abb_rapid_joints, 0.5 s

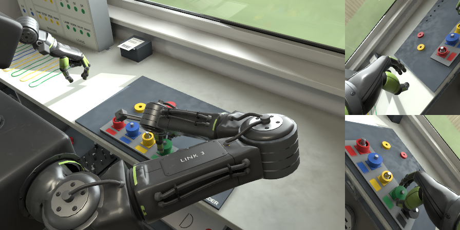R joints 103 39 -115 130 48 -60 83, 406 -75 63, -1 0 -100, 92 39 -1, 37, tips 17 21 124, 24 73 125, 6 74 125, -10 43 56, -22 41 51. L joints 76 86 -65 125 84 -65 21, 408 320 159, -1 0 -100, -94 34 1, 31, tips 15 -24 124, 24 -70 125, 6 -70 125, -10 -40 66, -21 -39 60. Torso joints 398. Base. Camera -62 -485 709, 59 48 -65, 61 -79 -2
T_ROB_R: MoveAbsJ [103.4,39.4,-115.3,130.2,48.5,-60.0,83.0], vmax, fine, tool0;
T_ROB_R: g_MoveTo 37.3;
T_ROB_R: Set_thumb [16.8,21.1,124.0];
T_ROB_R: Set_index [23.8,72.9,125.1];
T_ROB_R: Set_middle [5.7,73.8,125.2];
T_ROB_R: Set_ring [-10.0,43.4,55.8];
T_ROB_R: Set_little [-21.5,41.4,51.3];
T_ROB_L: MoveAbsJ [76.0,86.3,-64.8,124.9,83.8,-65.3,20.7], vmax, fine, tool0;
T_ROB_L: g_MoveTo 30.6;
T_ROB_L: Set_thumb [14.7,-24.2,124.4];
T_ROB_L: Set_index [24.1,-69.8,125.5];
T_ROB_L: Set_middle [6.4,-69.8,124.8];
T_ROB_L: Set_ring [-9.7,-40.3,65.9];
T_ROB_L: Set_little [-21.3,-38.6,59.8];
Set_torso [397.8];
Set_base [0.0,0.0,0.0];

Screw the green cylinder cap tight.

T_ROB_R: MoveAbsJ [98.8,23.7,-109.3,125.7,57.0,-94.0,126.5], vmax, fine, tool0;
T_ROB_R: g_MoveTo 22.7;
T_ROB_R: Set_thumb [16.6,36.3,120.9];
T_ROB_R: Set_index [22.7,63.1,123.1];
T_ROB_R: Set_middle [6.1,63.3,122.2];
T_ROB_R: Set_ring [-10.1,43.7,55.5];
T_ROB_R: Set_little [-21.1,41.4,51.4];
T_ROB_L: MoveAbsJ [76.1,86.2,-64.7,125.0,83.8,-65.5,20.8], vmax, fine, tool0;
T_ROB_L: Set_thumb [14.7,-23.8,124.3];
T_ROB_L: Set_middle [6.3,-69.7,124.7];
T_ROB_L: Set_little [-21.0,-39.1,59.4];
Set_base [0.0,-0.1,0.0];
